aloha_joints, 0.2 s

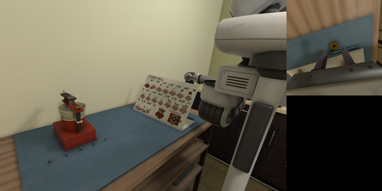R joints 103 98 -90 102 -82 88 95, 550 -400 979, 0 0 -100, -99 11 0, 45. Torso joints 679. Base. Camera 107 574 1362, 64 -71 -30, -73 -68 7
[1.806, 1.707, -1.572, 1.777, -1.433, 1.544, 1.651, 0.41, 0.679, 0.000, 0.000, 0.000]

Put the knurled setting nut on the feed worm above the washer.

[1.807, 1.690, -1.587, 1.783, -1.455, 1.530, 1.684, 0.41, 0.680, 0.000, 0.000, 0.000]
